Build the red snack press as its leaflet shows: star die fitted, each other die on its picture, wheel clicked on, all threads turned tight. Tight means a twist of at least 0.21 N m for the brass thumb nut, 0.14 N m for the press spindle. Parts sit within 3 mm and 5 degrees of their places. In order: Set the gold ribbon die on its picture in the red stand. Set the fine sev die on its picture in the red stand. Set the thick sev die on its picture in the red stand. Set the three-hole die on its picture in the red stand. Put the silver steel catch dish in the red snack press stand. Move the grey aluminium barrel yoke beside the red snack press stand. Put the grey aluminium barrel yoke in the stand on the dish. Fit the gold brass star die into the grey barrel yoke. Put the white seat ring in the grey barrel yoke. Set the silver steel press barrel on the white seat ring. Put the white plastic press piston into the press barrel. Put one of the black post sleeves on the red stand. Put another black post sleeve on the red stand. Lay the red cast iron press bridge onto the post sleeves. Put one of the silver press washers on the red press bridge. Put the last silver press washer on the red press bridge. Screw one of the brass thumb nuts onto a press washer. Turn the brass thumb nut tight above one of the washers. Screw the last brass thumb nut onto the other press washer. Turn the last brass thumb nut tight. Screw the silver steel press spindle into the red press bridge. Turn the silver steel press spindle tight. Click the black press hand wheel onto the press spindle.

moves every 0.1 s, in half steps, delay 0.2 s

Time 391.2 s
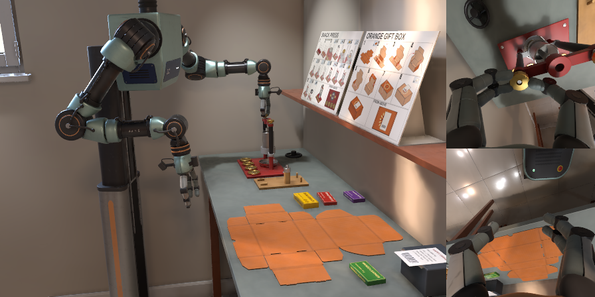C514 R468629596514599498513500599074t500454645i512545647m488545647e381567601 L545602787500600500457499410020t500519629i512482630m488482630e466542790

L499496498500610500500
L499496498500614500500
L499496498500614500500
L499496498500614500500
L499496498500610500500
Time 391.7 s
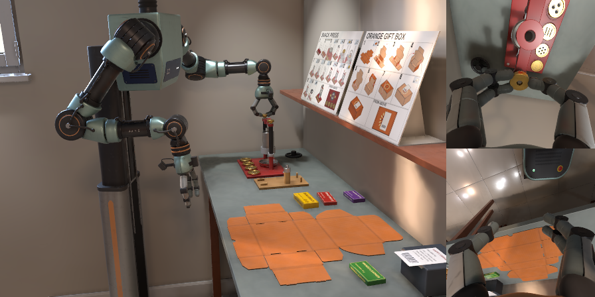C514 R468629596514599498513500599074t500454645i512545647m488545647e381567601 L545602787500600500400500494020t500519629i512482630m488482630e466542790

L499496498500610500500
L499496498500612500500
L499496498500612500500
L499496498499614498500
L499498498499612498500
